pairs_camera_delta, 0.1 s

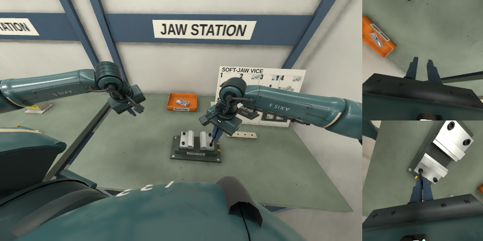R 141 63 486, -1 69 72, -67 -54 51, 5. L -189 -40 520, 2 37 93, -83 52 -19, 24. Base. Head 20 46. Camera 520, 0 -69 -72

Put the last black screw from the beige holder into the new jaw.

R: position x=-1 y=+4 z=-1 rotation rx=+0.0 ry=-0.7 rz=-0.7 grip=-5 | L: position x=+0 y=+0 z=+0 | base forward=+0 left=+0 turn_left=+0.0
